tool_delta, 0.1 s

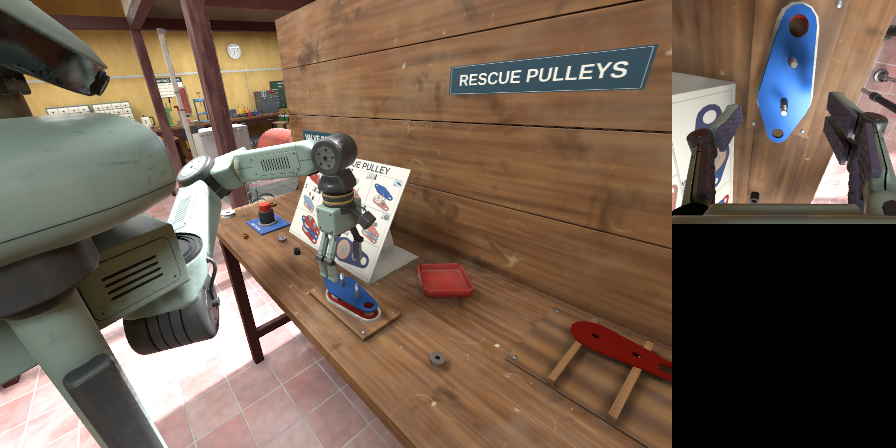R -13 364 567, 0 100 1, -69 1 -72, 83. Base. Camera 467, -4 42 91, 100 8 0

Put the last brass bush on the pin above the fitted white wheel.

R500500493500500500500 B500500500
